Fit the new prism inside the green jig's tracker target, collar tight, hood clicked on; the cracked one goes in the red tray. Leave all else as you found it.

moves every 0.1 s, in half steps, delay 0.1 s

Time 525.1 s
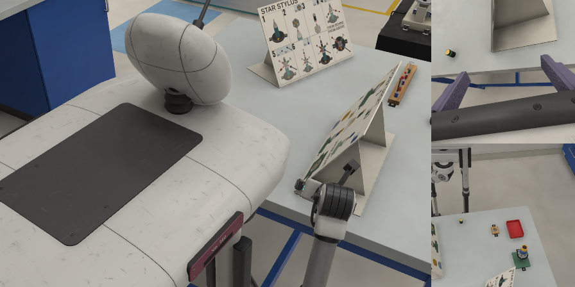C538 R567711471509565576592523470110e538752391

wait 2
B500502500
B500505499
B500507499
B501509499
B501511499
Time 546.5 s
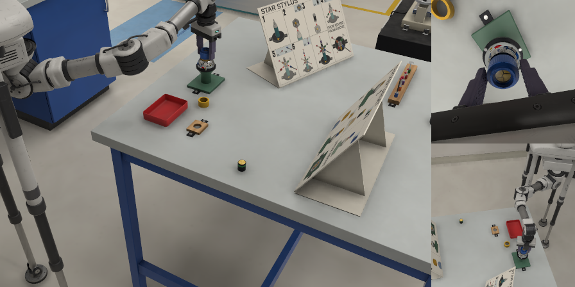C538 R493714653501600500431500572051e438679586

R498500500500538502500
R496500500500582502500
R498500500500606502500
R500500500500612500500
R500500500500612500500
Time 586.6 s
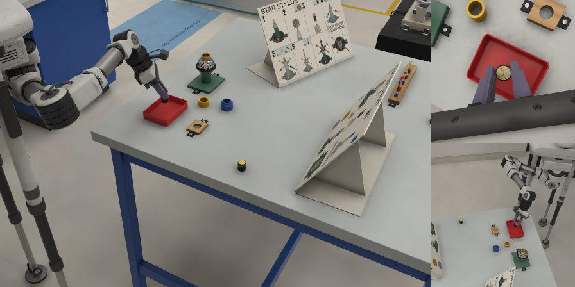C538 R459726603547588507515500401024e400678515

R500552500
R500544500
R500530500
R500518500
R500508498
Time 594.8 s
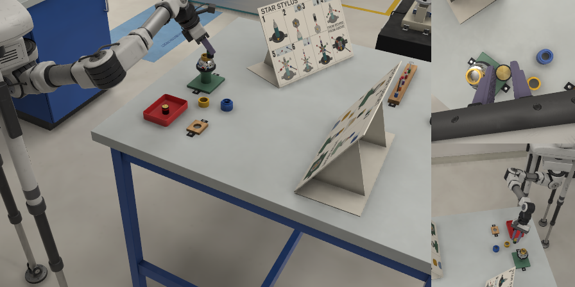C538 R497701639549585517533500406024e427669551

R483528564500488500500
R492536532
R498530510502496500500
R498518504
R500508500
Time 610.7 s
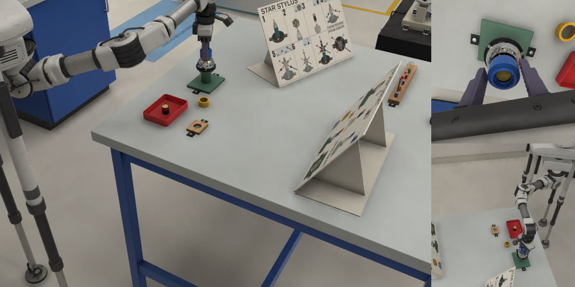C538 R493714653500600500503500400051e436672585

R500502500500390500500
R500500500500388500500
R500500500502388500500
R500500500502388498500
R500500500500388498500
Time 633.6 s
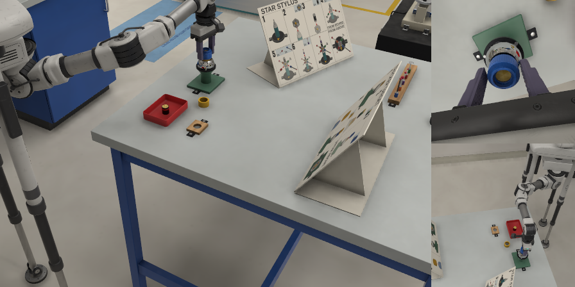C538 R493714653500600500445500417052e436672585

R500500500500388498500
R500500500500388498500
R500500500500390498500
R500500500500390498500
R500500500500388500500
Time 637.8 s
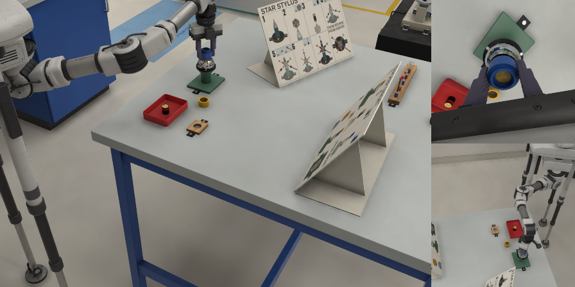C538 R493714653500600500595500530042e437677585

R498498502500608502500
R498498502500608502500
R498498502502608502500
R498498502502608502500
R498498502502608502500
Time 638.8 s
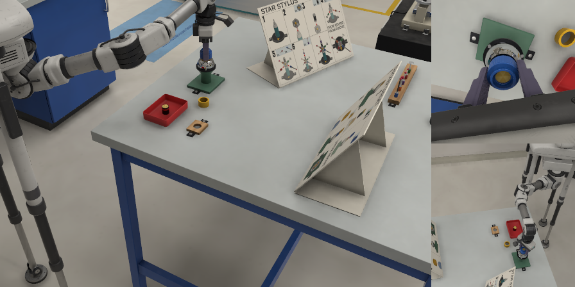C538 R493715653500600499492499400042e436673585

R498498502502562500500
R498498502502548500500
R498498502502526500500
hold
hold
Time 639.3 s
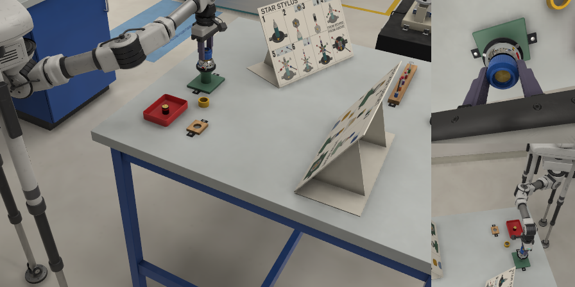C538 R492715653500600500447500415042e436673585

R500500500500504500516
hold
hold
R500500500502502500500
hold
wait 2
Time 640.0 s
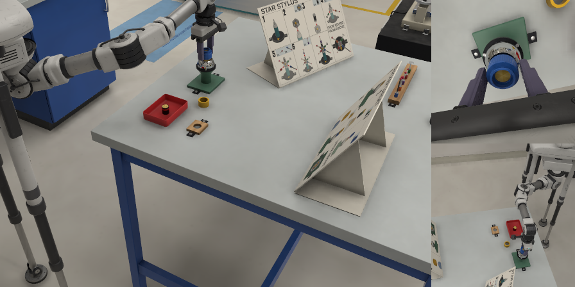C538 R492715653500600500446500416057e436673585

hold
R500476500
R500452496500498500500
R498440480498488492500
R498444458496480486500
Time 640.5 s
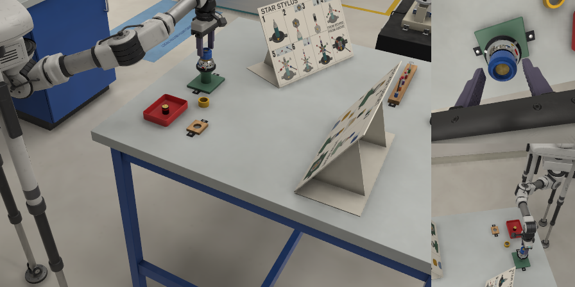C538 R492708652501600500446500416058e436671585

R499460436496474482500
R499476422496472480500
R497492416496470480500
R497502418496470480500
R497518424496470480500
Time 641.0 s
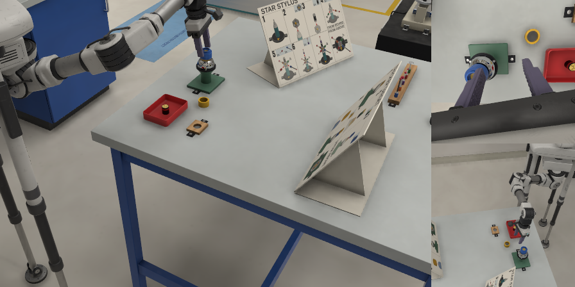C538 R492701634518598499470505405058e431664566

R499534430496472480500
R499552442496472482500
R500566456496472482500
R502576472496472480500
R504578486496472480500
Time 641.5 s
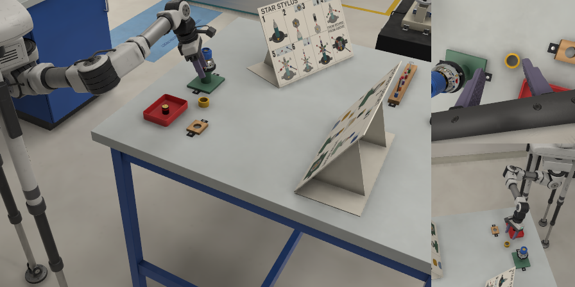C538 R491714619535593503497504400058e423670543

R504574494496472482500
R504566498496476484500
R502552500498482488500
R500540502498486490500
R502522502
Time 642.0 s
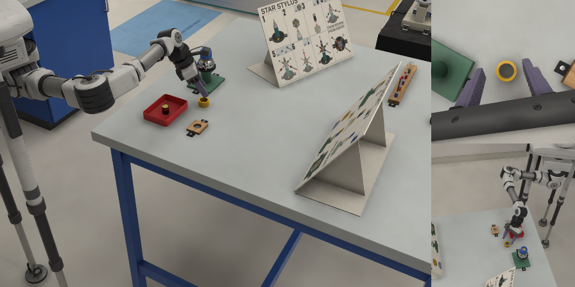C538 R492731618547588509519501402058e420679534

hold
hold
hold
R500518498
R500534496
R500540498
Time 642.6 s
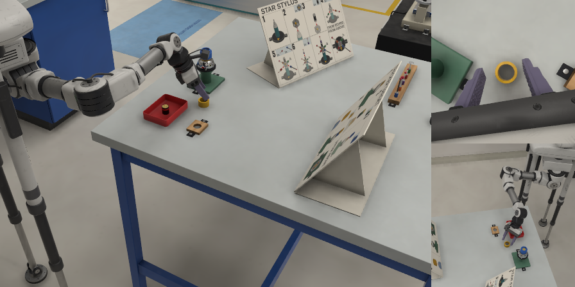C538 R492734618548587510521500402058e420681533

R500532498
R498524500
R500518500
R500510500
hold
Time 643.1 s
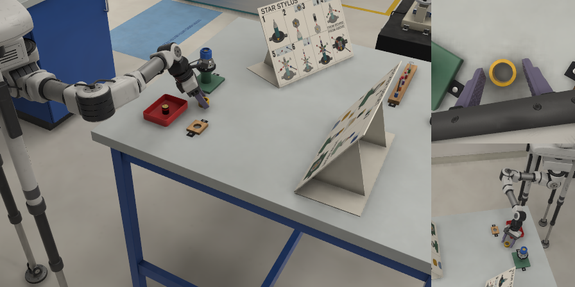C538 R492742617548587510521500402058e421685533

hold
R500500500500498500460
R500500500500498500460
R500500500500500500460
hold
R500500500500500500460
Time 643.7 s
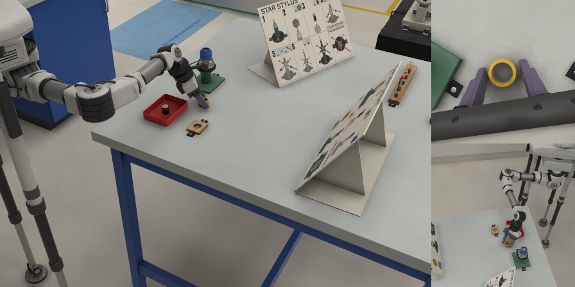C538 R492742617548587510521500402043e421686532

R500500500500500500490
R500500500500500500490
R500500500500500500490
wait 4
R500474500
R500446500500498500500
R498422500500494500500
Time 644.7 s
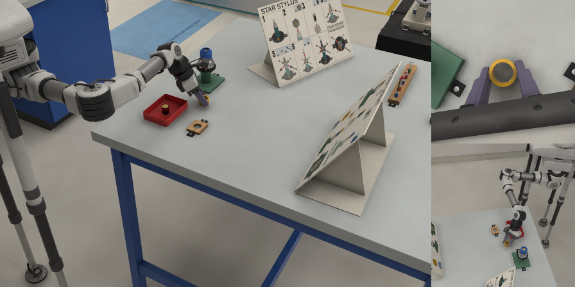C538 R492739617548587511521500402038e420685532

R498408502500492500500
R500398504500490500500
R500394510500490500500
R500398522500490500500
R502404538500490500500
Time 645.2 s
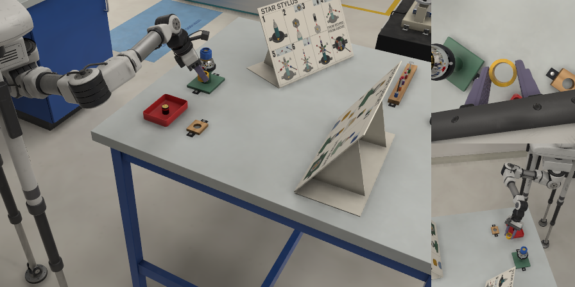C538 R492713619547587514529500404038e418674533

R503422562500490500500
R503444584500492500500
R505472598500492500500
R505494602500490500500
R505510596500490500500
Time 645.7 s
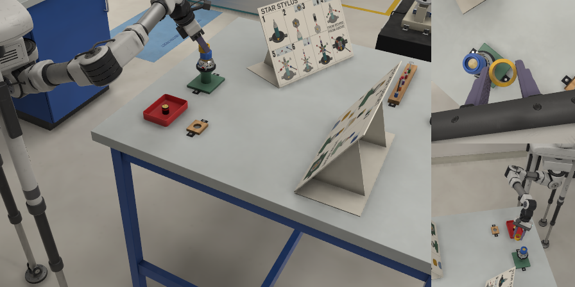C538 R493698639545587518537500407038e424665548

R505520582502492498500
R503530554
R502534526500498500500
R500526508500498500500
R500516500
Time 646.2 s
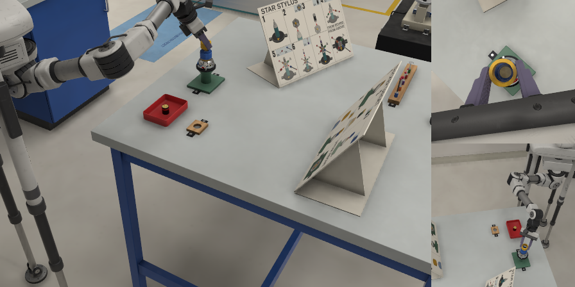C538 R494705654545587520542500409038e430668561

hold
hold
hold
R500506500
R500512498
R500518498
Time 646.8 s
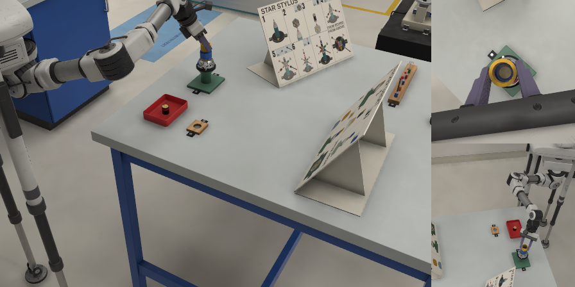C538 R494706654545587521542500409038e431669560

R500524498
R500528498
R500532498
R500532498
R500532498
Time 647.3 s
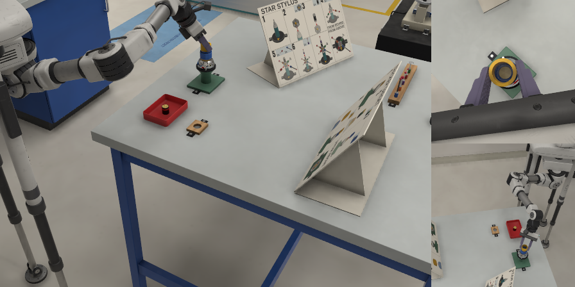C538 R494706654547586521542499409039e431669560

hold
hold
R500512500
R500508500
R500500500
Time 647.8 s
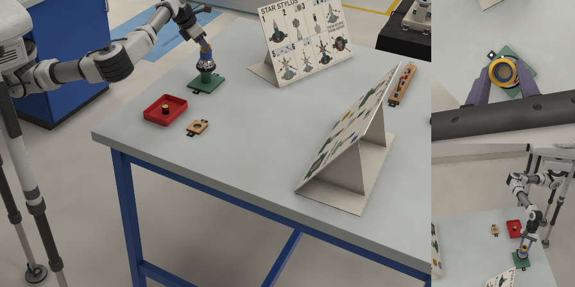C538 R494708653546586521542500409038e431670559

R500496500
R500494500
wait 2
R500496500
R500498500500500500518
R500500500
hold
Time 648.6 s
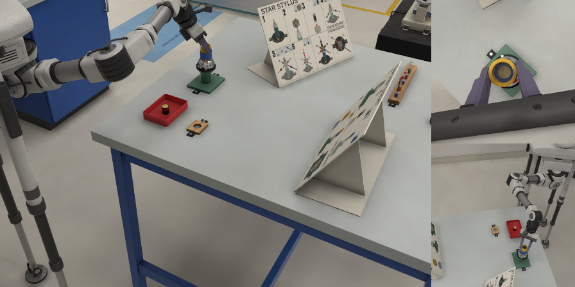C538 R494708653545587521542500409038e431669560

hold
hold
hold
R500496500
R498478500
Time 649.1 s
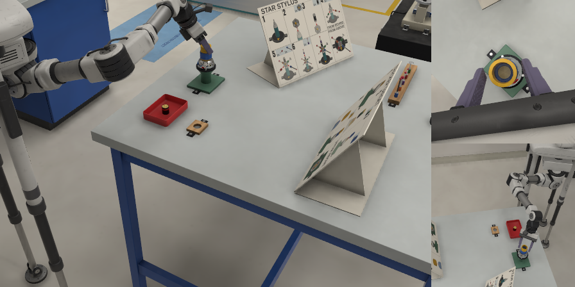C538 R494708653545587521542500409056e431669560

R494456498500500500524
R476440490e490480492
R456434478e490496478
R440440471e486498468
R436450467
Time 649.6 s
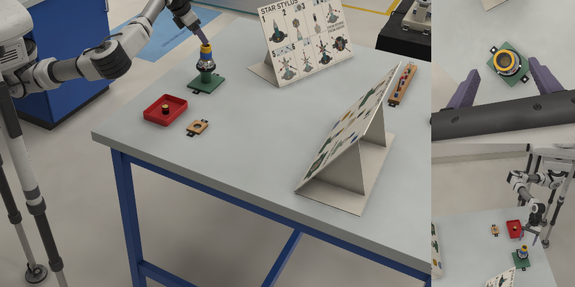C538 R487694651545587521542500409080e429666558

R440460473
R450472478e490498476
R464482484500500502500e500514486
R476488488e502516490
R488494494e502508498
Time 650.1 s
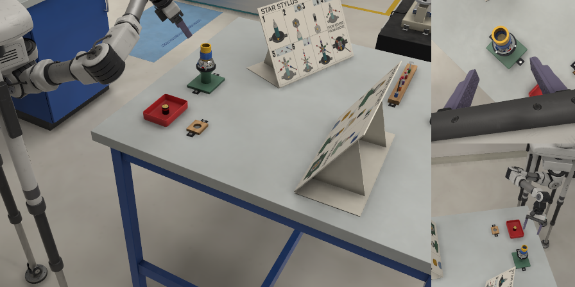C538 R474686645545587521542500409080e426665551

hold
R500500500
hold
hold
hold
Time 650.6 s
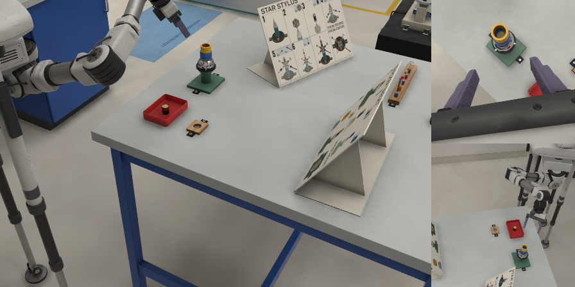C538 R473685644545587521542500409080e426666550

hold
hold
hold
hold
hold
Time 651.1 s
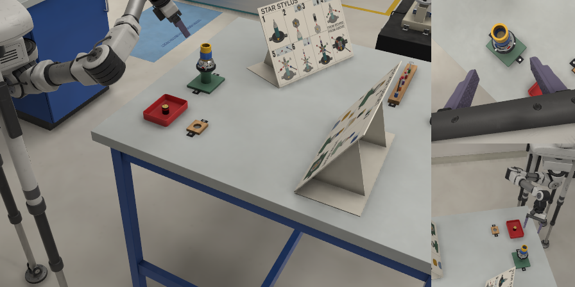C538 R473685644545587521542500409080e426666550

done
